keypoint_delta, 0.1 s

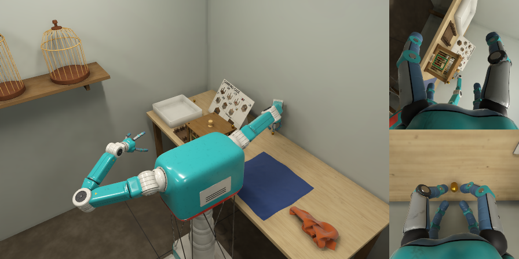R 556 1298 1773, 1 100 2, 20 -2 98, 34, tips 0 -24 123, 24 0 123, 0 23 123, -24 0 123. L -362 1087 1373, 40 41 82, -73 -40 55, 126, tips 0 73 123, 73 0 123, 0 -73 123, -73 0 123. Base. Camera 1353, -1 59 81, 100 2 0

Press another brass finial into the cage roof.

R501504501499501495501501504t500500500i500500500m500501500r500500500 L500500500t500500500i500500500m500500500r500500500 B500500500
